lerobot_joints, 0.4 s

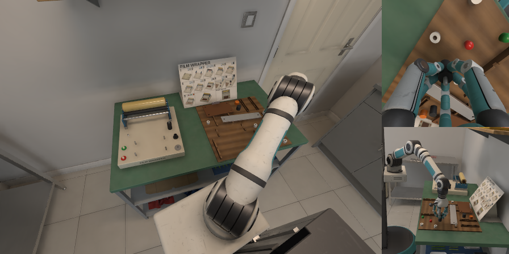R joints 62 55 68 0 57 -126, 378 -594 76, 0 0 -100, 44 90 0, 23, tips 0 -19 147, 18 -6 147, 11 16 147, -12 16 146, -18 -6 146. Torso joints 697. Base. Camera 10 148 819, 57 -29 -77, -45 -89 0
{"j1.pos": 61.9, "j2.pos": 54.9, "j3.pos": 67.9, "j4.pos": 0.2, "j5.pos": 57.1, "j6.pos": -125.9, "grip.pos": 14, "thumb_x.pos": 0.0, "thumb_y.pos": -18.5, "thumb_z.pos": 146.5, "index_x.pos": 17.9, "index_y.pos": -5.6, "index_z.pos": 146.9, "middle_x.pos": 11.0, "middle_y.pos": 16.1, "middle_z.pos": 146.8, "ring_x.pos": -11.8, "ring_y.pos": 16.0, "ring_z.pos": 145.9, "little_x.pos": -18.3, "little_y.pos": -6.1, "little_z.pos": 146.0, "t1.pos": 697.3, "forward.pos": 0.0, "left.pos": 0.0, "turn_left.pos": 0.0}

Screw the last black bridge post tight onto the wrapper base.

{"j1.pos": 57.4, "j2.pos": 43.9, "j3.pos": 79.4, "j4.pos": 0.1, "j5.pos": 56.7, "j6.pos": -131.3, "grip.pos": 5, "thumb_x.pos": 0.0, "thumb_y.pos": -7.5, "thumb_z.pos": 141.0, "index_x.pos": 1.5, "index_y.pos": -0.4, "index_z.pos": 137.5, "middle_x.pos": 2.0, "middle_y.pos": 2.1, "middle_z.pos": 137.8, "ring_x.pos": -3.1, "ring_y.pos": 4.6, "ring_z.pos": 138.8, "little_x.pos": -4.3, "little_y.pos": -2.1, "little_z.pos": 138.0, "t1.pos": 697.2, "forward.pos": -0.1, "left.pos": 0.0, "turn_left.pos": 0.0}
